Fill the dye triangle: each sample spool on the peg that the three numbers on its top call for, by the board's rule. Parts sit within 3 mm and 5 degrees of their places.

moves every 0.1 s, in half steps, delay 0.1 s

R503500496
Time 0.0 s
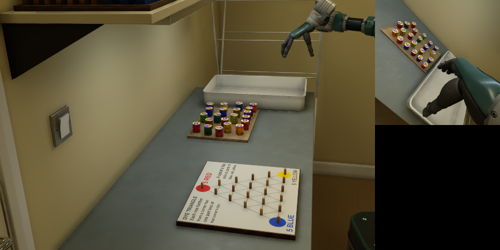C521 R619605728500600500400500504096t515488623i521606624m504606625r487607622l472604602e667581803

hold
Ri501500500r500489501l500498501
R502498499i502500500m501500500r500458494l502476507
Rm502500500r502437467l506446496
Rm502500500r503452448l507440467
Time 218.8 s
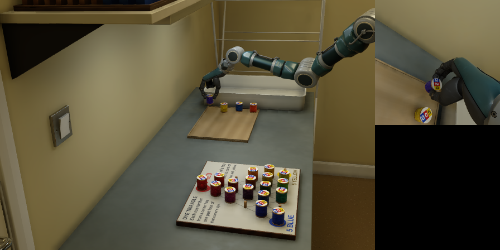C521 R523647734495600502406495534025t515527624i524568625m507568625r490540560l479540555e622614692

R508456406500482500500t501509498i499494499l500501498
R510480389500484500500t501511498i499493499l500501498
R510494380500484500500t501512496m500495498r499501499
R509498378500484500500t501513496i499492498r499501499l500501499
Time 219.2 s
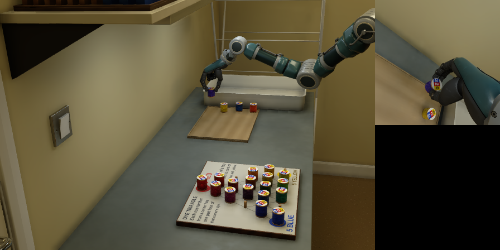C521 R524637718495600502403494523025t515527624i524568626m506568625r490541557l479541552e625617691

R509500378499482498500
R510500380497482499500r500501499
R510500380497484499500
R510500380498484501500
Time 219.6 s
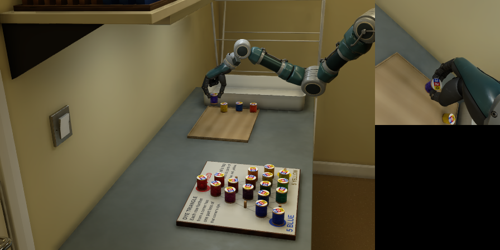C521 R526637694495600501401495511025t515527624i524567626m506567625r490542556l478542551e628623686

R510498380500484500500
R510500380500484500500
R510498380500484500500
R511498382498482501500
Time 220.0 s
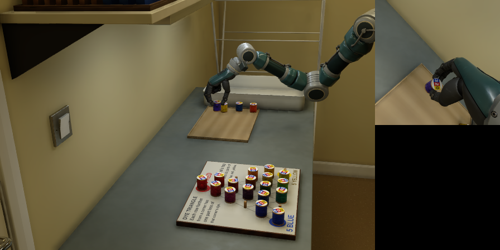C521 R528637670495600501400495501025t515527624i524567626m506567625r490543556l478542551e628627681

R511498382497482499500
R511500382499484498500
R510498380500484500500
R510498380500484500500
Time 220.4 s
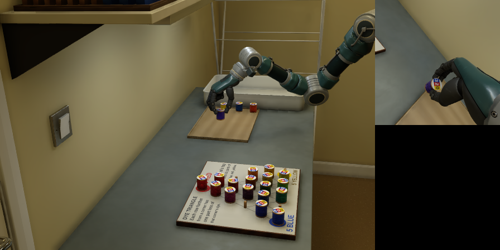C521 R530637646495600500401495489025t515527624i524567626m506567625r490543556l478542551e625629675

R511498382498484501500
R511498382498484501500
R511498382498482501500
R511498382500482500500
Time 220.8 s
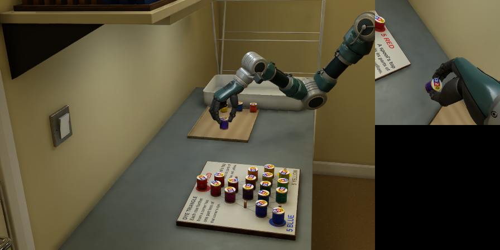C521 R531637622495600499403495478025t515527624i524567626m506567625r490543556l478542551e619630666

R511498382500484500500
R511498382500484500500
R511498382498484501500
R511498382498484501500
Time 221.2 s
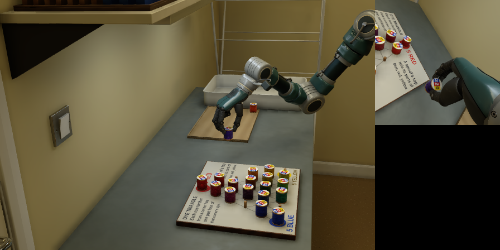C521 R533637599495600499406495467025t515527624i524567626m506567625r490543556l478542551e613630654

R513498381498484501500
R511498382500484500500
R511498382500482500500
R511498382498482501500
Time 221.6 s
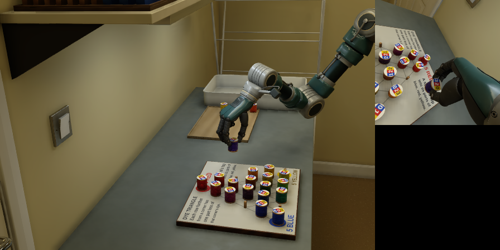C521 R535637575495600498410495457025t515527624i524567626m506567625r490543556l478542551e609629640

R513498381498484501500
R513498381498484501500
R511498382498484501500
R512502384500484500500
